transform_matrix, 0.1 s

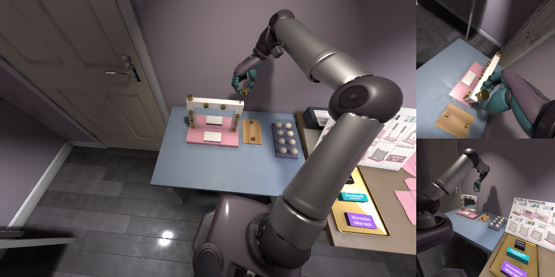R 540 223 311, -8 -22 -97, -33 93 -18, 19, tips 15 30 125, 24 64 126, 6 63 125, -10 42 56, -22 41 51. Base. Camera 7 179 745, 49 19 -85, 36 -93 0
matrix: -0.939 -0.333 -0.080 0.540 -0.310 0.926 -0.215 0.223 0.146 -0.178 -0.973 0.311; gripper: 0.019; thumb: 0.015 0.030 0.125; index: 0.024 0.064 0.126; middle: 0.006 0.063 0.125; ring: -0.010 0.042 0.056; little: -0.022 0.041 0.051
base: 0.000 0.000 0.000

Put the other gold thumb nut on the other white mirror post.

matrix: -0.738 -0.674 -0.033 0.534 -0.670 0.738 -0.085 0.228 0.082 -0.041 -0.996 0.308; gripper: 0.004; thumb: 0.017 0.048 0.119; index: 0.022 0.053 0.122; middle: 0.006 0.056 0.122; ring: -0.011 0.042 0.057; little: -0.021 0.041 0.051
